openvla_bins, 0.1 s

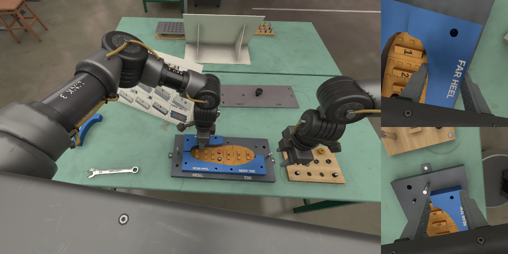R 322 105 603, 1 52 85, -5 85 -52, 45. L 48 57 736, 0 52 85, 4 -85 52, 48. Base. Head 9 59. Camera 1516, 0 -52 -85

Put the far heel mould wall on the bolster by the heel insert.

128 128 128 128 128 128 104 128 129 129 128 128 128 88 128 128 128 128 128
